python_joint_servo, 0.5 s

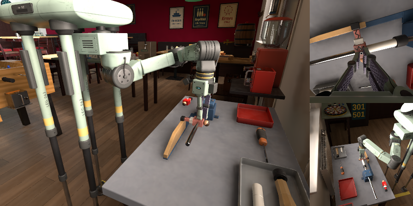R joints -65 97 75 125 75 98 134, 604 12 878, 0 0 -100, 27 96 0, 8. Torso joints 593. Base. Camera 700 -639 1177, -39 85 -36, 91 41 -1
arm.servo_j([-1.138, 1.697, 1.309, 2.184, 1.315, 1.709, 2.336])
arm.gripper.move(0.008)
torso.move(0.593)
base.move(0.000, 0.000, 0.000)

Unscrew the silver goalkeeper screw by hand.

arm.servo_j([-1.195, 1.842, 1.377, 2.193, 1.246, 1.567, 1.181])
arm.gripper.move(0.005)
